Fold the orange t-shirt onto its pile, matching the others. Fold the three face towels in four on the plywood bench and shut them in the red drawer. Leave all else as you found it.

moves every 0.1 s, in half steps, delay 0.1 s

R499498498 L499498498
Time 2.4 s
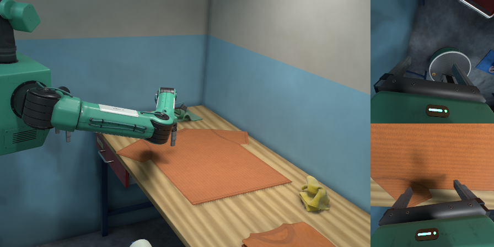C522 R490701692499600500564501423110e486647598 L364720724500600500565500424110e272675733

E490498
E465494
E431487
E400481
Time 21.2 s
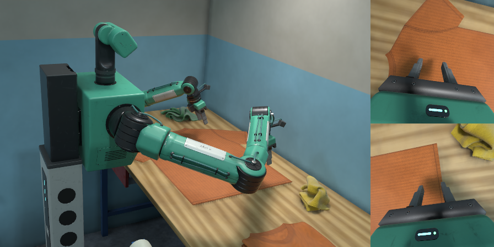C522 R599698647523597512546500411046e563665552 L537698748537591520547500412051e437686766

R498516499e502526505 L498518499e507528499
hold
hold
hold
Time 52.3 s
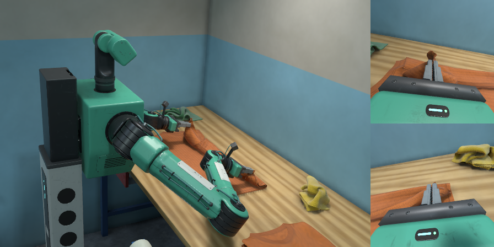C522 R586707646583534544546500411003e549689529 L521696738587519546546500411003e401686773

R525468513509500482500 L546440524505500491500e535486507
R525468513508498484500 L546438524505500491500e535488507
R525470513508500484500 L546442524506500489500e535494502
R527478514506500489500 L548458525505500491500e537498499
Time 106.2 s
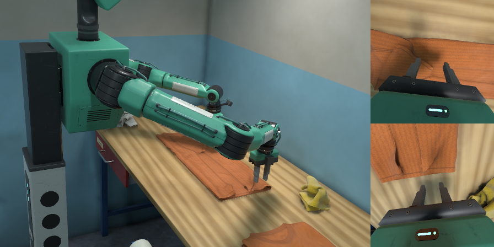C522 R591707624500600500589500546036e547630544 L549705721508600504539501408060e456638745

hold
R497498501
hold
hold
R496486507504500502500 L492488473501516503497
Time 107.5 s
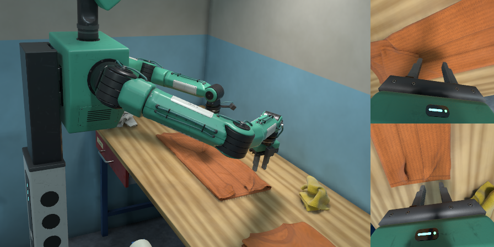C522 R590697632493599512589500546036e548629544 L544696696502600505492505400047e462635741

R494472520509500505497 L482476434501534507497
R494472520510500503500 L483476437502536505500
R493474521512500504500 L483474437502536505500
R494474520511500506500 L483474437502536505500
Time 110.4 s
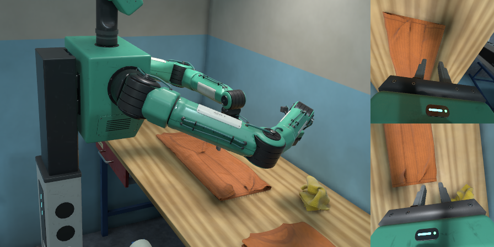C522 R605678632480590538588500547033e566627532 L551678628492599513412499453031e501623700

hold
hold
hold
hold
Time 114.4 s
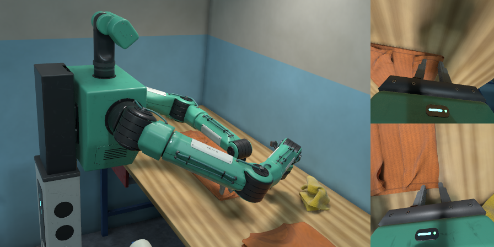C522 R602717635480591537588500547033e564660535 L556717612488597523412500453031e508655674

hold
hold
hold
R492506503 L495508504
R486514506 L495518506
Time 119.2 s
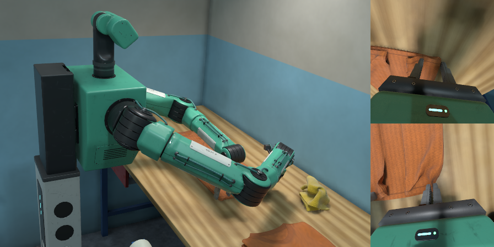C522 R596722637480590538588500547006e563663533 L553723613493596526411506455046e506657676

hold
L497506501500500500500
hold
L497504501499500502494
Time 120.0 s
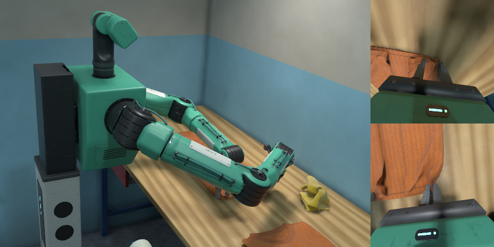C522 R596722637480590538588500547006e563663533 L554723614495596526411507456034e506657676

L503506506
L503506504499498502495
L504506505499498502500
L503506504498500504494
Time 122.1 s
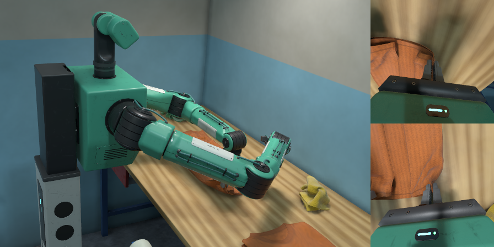C522 R593713641483593531588500547006e566658537 L555713621494599514411501454006e504655689

R478444545491500495500 L476444546484500492500
R476442546491500495500 L476444546484500492500
R476442546491500495500 L477444544482500491500
R477442544493500496500 L477444544483500493500
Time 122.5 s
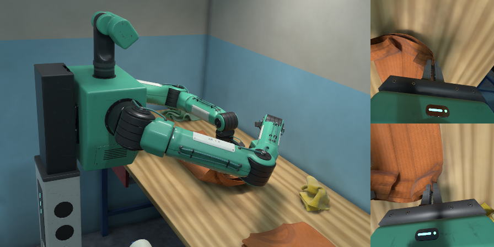C522 R589702650487596525588500547006e568652547 L551701630500600502411501454006e498651705

R477442544493500496500e505462555 L476444546483500493500
R477444544491500495500 L476444546484500492500
R475444552492500494500 L474444550484500492500
R472444558494500495500 L471444555486500493500
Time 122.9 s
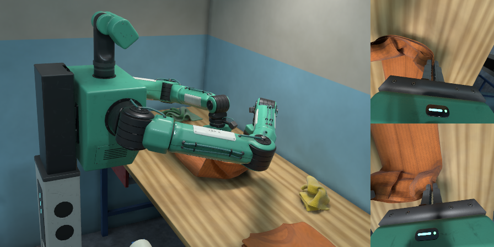C522 R584690659490598519588500547006e569644558 L546689639506599489411500454006e489650720

R472442558493500496500 L469444558486500493500
R470442557493500496500 L470446557486500493500
R470442557494500495500 L470446557485500494500
R470444557494500495500 L470444557485500494500
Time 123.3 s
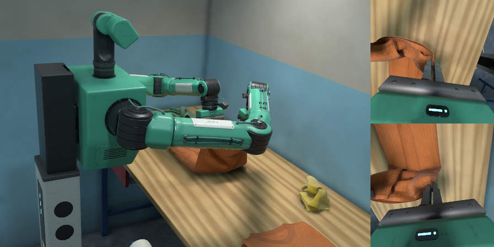C522 R579678672493599513588500547006e568636573 L540678652512597478411501454006e476648733

R472444558493502496500 L470444557486500493500e436486548
R472444558493502496500 L471446555486500493500
R470452557498500495500e471460568 L471454555488500493500
R470464557504500493500 L470464557489500494500
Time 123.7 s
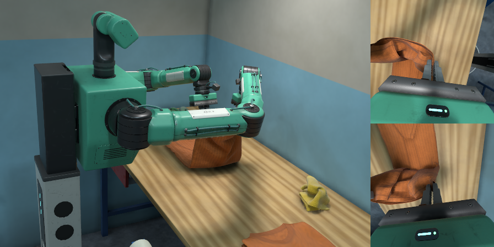C522 R573666684496600508589500546006e563628588 L534666664517593468412500453006e462645744

R473468556505500491500 L470470557489500494500
R471470555504500493500 L470470557489500494500
R470468557504500493500 L470470557489500494500
R469472558505502494500 L470474557488500496500
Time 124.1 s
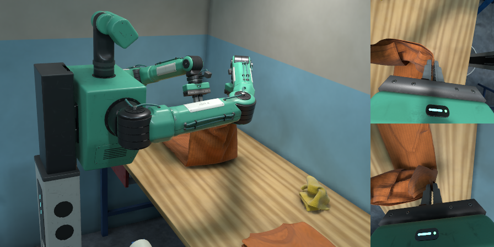C522 R567659697501600510589495546005e557622600 L528659677522589460412501453006e448645751

R468492560507502495500 L471494559492502498500
R469516563509500496500 L469516563495502497500
R469530563511500497500e462512550 L468528565496500498500
R468526560511500497500e461508545 L469528558496500498500e429504510
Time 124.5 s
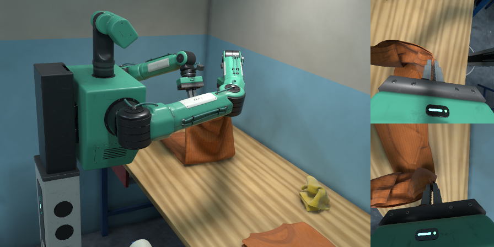C522 R560658711504599514589490545005e549621611 L521658691524586454411500454006e432646755

R479514536 L480516534
R493502510504500497500 L493504510
hold
hold
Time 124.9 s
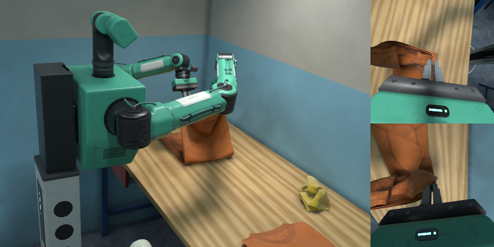C522 R555662720506598518588486544005e544622616 L517662700525584453411500454006e422647756

hold
hold
R495498497
hold
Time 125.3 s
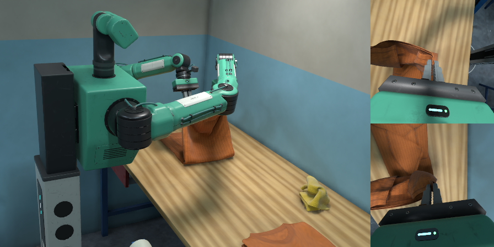C522 R556662719506598519588486544005e544622616 L517662699524585453411500454006e422647756

hold
hold
hold
hold
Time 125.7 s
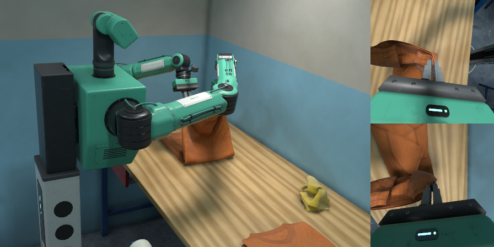C522 R556662719506598519588486544005e544622616 L517662699524585453411500454006e422647756

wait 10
R501496494 L500498496
R504496488 L502498492 B500501502
R507498483500502500500 L505496487 B501503503
R508498481 L507496483500502500500 B501504504
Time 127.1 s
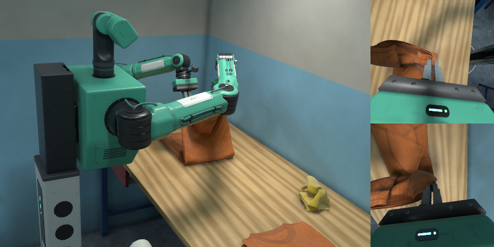C522 R556662719506598519588486545005e545622616 L517662699525585453411500454006e422647756

R510498478500502500500 L510498481 B501505506
R512498473500504500500 L512500477500502500500 B501506507
R516498466 L514498471501504498500 B502507508
R518498462500504500500 L517498468500504500500 B502508509
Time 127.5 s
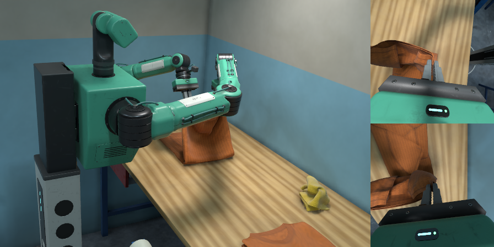C522 R556662719507598519589486544005e547622616 L517662699525585453411500454006e423647758

R522500457499504502500 L519498465500504500500 B502509511
R523498456499504502500 L521498463500504500500 B502510512
R524498451500504500500e529500457 L521496459500506500500 B503511513
R526498448500506500500 L524498456500506500500 B503512514
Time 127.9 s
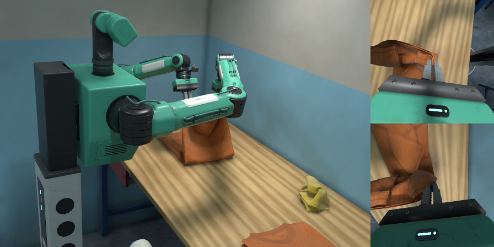C522 R556662719506598518589486544005e552624616 L517662699525585453411500454006e425649760

R530498446500506500500 L526498453500506500500 B503513514
R531498442500506500500 L526498450501506498500 B503514515
R532496438500506500500 L529498447501506498500 B503515516
R534498436500508500500 L529498448500506500500 B503515517
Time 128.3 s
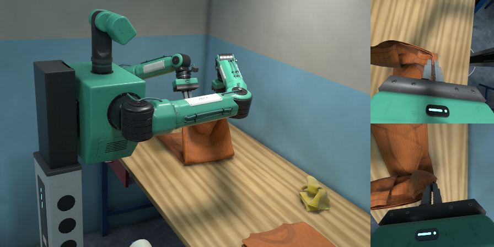C522 R556662719506598519589486544005e557624616 L517662699525585453411500454006e427650763

R534498434500508500500 L529498445500506500500e558498481 B503515518
R538498431500508500500 L531498441500508500500e560496480 B504515518
R537498431500506500500 L533496440500508500500 B504516519
R539500429499506502500 L535498439500508500500 B504517519
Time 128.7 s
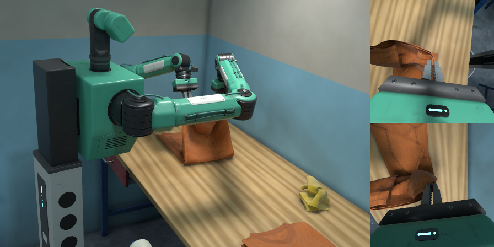C522 R556661718507598519589486544005e561626617 L517662699524585453411500454006e428650766

R537500430499508502500e524504438 L534498441500506500500 B504517519
R537498430500508500500e526502437 L532498442500508500500 B504517519
R539496429500508500500e524504435 L533498439501508498500 B503517519
R538498428500508500500e522504435 L532498439500508497500 B503517519
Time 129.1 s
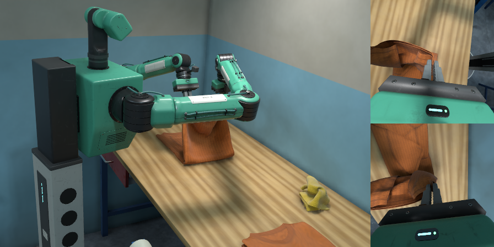C522 R556662719506598519589486544005e564627617 L518662699524585453411500454006e430650768

R537498429500508500500 L532498441498506499500 B504517519
R536498431500508500500 L533498441500506500500 B504516520
R539498433500508500500 L532498443500508500500 B504516519
R535498432500506500500 L533498443500508500500 B503516519
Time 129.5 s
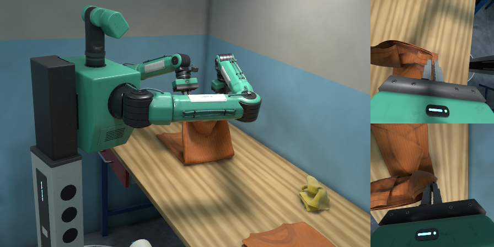C522 R556662719506598519589486544005e566628618 L518662699525585453412500453006e431649770

R534498435499506501500 L530496445500506500500 B503516518
R533498437497506500500 L528498446500506500500 B503515517
R531496441499506499500 L527498451500506500500 B504514516
R530498442500506500500e508496445 L528498451500506500500 B504514516
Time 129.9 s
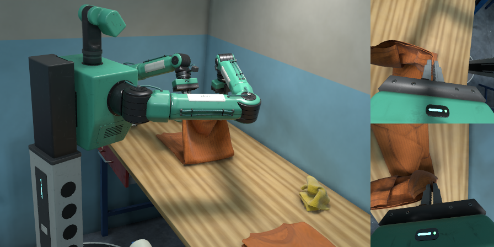C522 R556662719506598518588486545005e566629618 L517662698524585453411500453006e431649770

R530498444500506500500 L527498453500506497500 B503514516
R526496449500506500500 L523498457500506497500 B502513514
R522498453500506500500 L518496460500506500500 B502511513
R522498456500506500500 L518496463500506500500e531492478 B503510512
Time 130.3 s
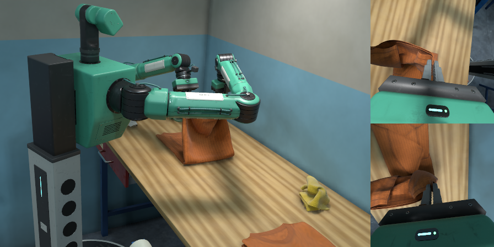C522 R556662719506598519588486545005e565629618 L517662699525585453411500453006e430648770

R523498459500506500500 L519498464e530488479 B503510512
R518498466 L517498470499504498500 B502509510
R514498470500502500500 L511498475 B502508509
R513496471500504500500 L509498477500502500500 B502507508
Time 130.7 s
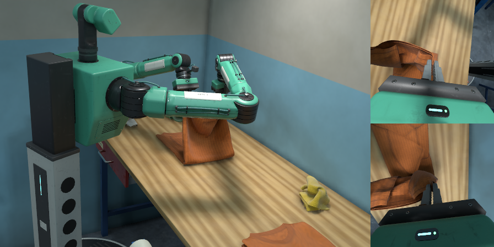C522 R556662719506598519588486545005e564629618 L518662699525585453411500454006e429646770

R511496476 L509498480500502500500 B501506507
R508498481 L507498484500502500500 B500505505
R506498485 L503498488 B501503504
R501498492499502498500 L501498492 B501502503
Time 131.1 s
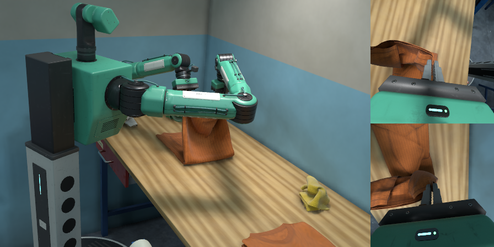C522 R556662719505598519588486545005e563629618 L517662699525585453412500453006e428646770

R500498497 L502498496500502500500
R499498498500500500500
hold
hold
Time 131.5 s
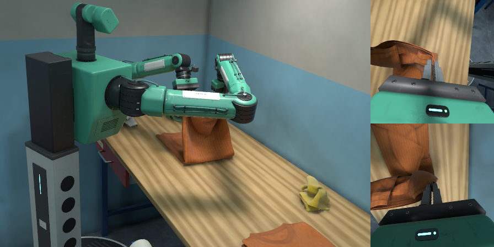C522 R556662719506598518588486545005e563629619 L518662699524585453411500454006e429646770

L496498501
hold
hold
hold
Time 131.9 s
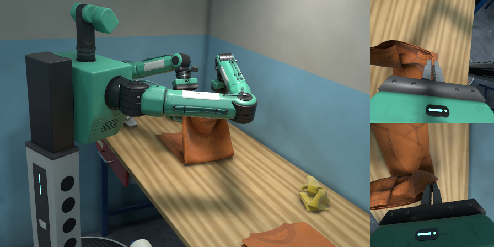C522 R556662719506598519588487545005e563629618 L517662699524585453411500454006e428646770

hold
E496501
E482505
E468508
E466509
hold
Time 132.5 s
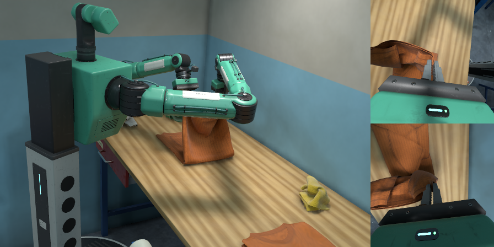C522 R556662719506598518588487545005e563629618 L517662699524585453411500454006e428646770

hold
hold
hold
hold
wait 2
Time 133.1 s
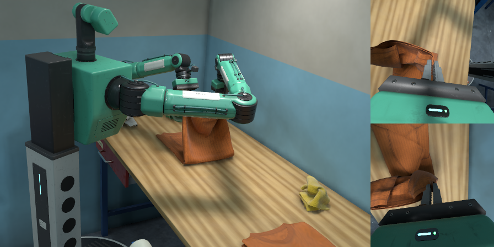C522 R556662719506598519588486545005e563629618 L517662699524585453411500454006e428646770

R488514521490500496500 L483514520499500499500
R478530546480500495500 L471530542494500497500
R471538561474500492500 L466538556493498496500
R473536557474500492500 L466538553494498497500
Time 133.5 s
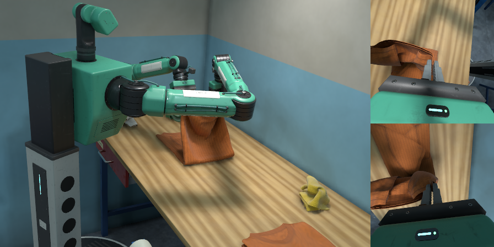C522 R553666725508599509588489546005e562630627 L514666705526583451412500453006e424649773

R475536551476500493500 L467538546494500497500
R475536549477500495500 L470536543
R475536549481500493500 L472536543499500499500
R477536544489498495500 L475538543
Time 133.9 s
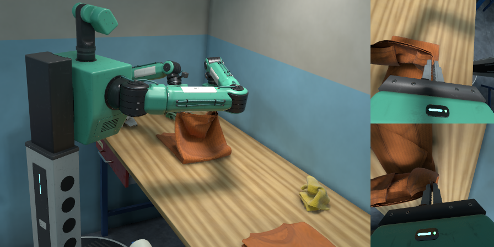C522 R548675737512599491588493547005e558631648 L508675715527581448412500453006e412657778

R478538540491498494500 L475540540
R480538541494500494500e474508558 L475538540
R478538543494500494500 L477540541
R478536543493500496500 L477538541
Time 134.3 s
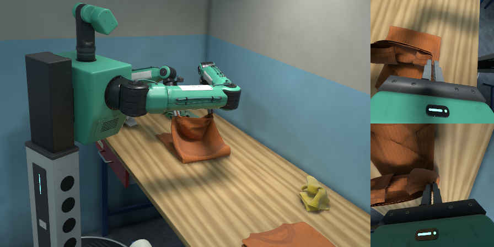C522 R544684746516598485587493548005e553633661 L503683724528581448412500453006e403662780

R478538540491500494500 L477538541e463512509
R480538541493500493500 L477538541e465512508
R477542541496500496500 L477542541e465516505
R477546541497500497500 L477548541501500501500e466516503
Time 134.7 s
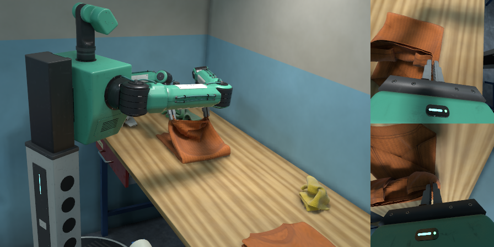C522 R539692755520596479587493549005e546636673 L498692733527581448412500453006e395666782

R477548541 L475548543504500501500
R475546543499500499500 L475548543
R475546543 L475548543
R475544540499498499500 L475546540503500503500
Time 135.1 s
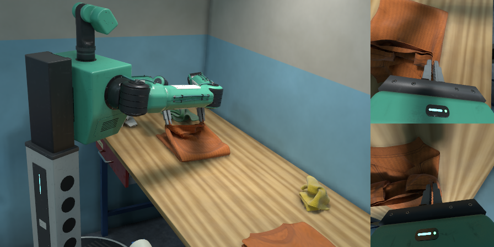C522 R535703765520595477587493549005e537641684 L493703743527582450412500453006e388669783

R483528523 L485528524
R494508506
hold
hold
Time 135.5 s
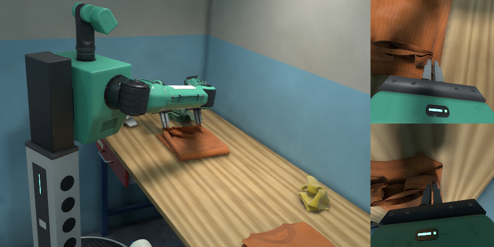C522 R532708769521595476587493549005e531644690 L491708747526583450412500453006e384671783

L499498499
hold
R500498500
R500498500
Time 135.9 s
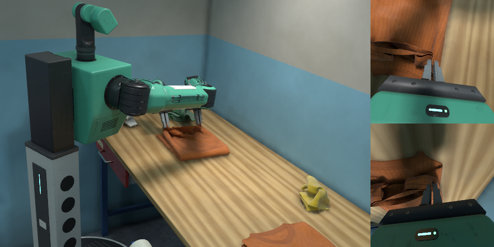C522 R532708769521595476587493549005e531644690 L491708747526583450412500453006e384671783

hold
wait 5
R499498499
R494504503 L494506503
R492512509 L487512507
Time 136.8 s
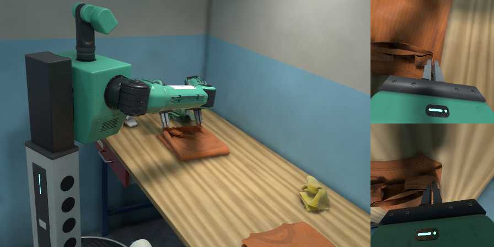C522 R532708770521595476587493549005e531644690 L491708747526583450412500453006e384671783

R489516512499502501500 L485516510
R489516512 L485516510
R487516510 L485518510
R489516509 L487516510
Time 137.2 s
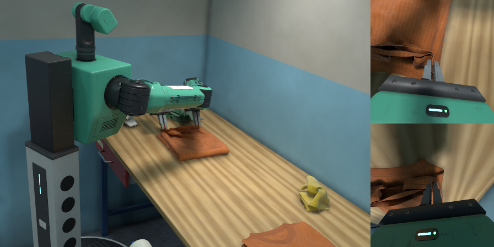C522 R530712773520595475587494548005e527646693 L488712750526583450412500453006e381672783

R490516510499500501500 L487516510
R492518511500500503500 L487518510
R489518512500500503500 L489520512
R490516510 L490518510
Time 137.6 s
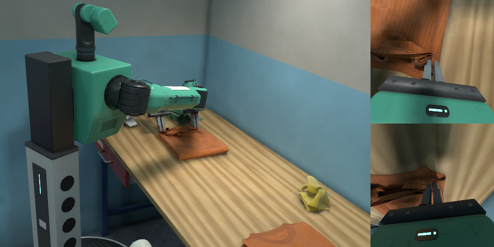C522 R528716775519595475587496548005e522648696 L485716752526583450412500453006e378673783

R494510506 L493510504
hold
hold
R499498496
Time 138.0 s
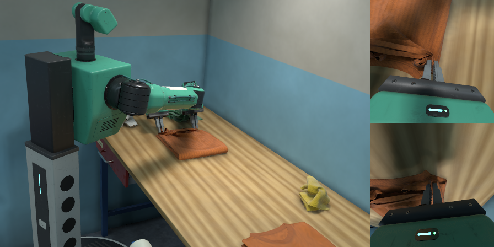C522 R527718777518595474587496548005e519649698 L484718754526583450412500453006e377674783

L500498500
hold
hold
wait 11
R507480484 L508480483
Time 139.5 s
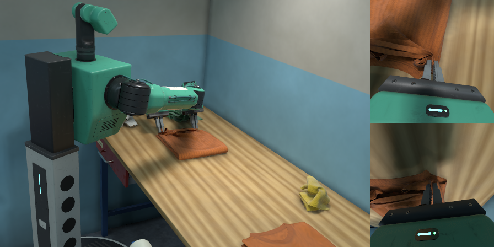C522 R527718777518595474587496548005e519649698 L484718754526583450412500453006e377674783

R515462467 L516462469499500499500
R520452459e550478465 L522454460
R519454457e545474468 L521454461499500499500e527486504
R518454461 L519454463
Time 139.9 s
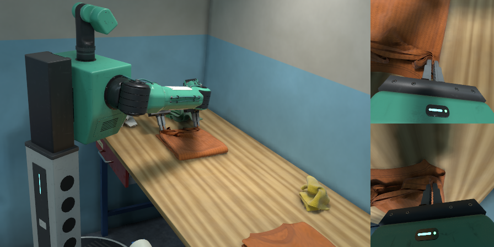C522 R530712772518595475587496549005e527646693 L487712749527582450412500453006e380673783

R516456463500500500500 L519454463497500497500
R518454461501500499500 L519454463
R519452460 L521452461497500500500
R519450457 L522450457497500500500
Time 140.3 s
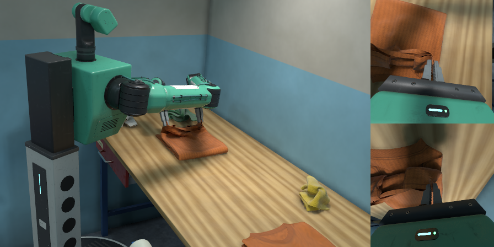C522 R534703764519595476587495549005e536641685 L491703741528581449412500453006e385670783

R520446456504500501500 L520448456
R520446453506500503500 L520446453499500499500
R522444452506500503500e536472454 L522444452
R523444453504500501500e533454451 L522444452499500499500
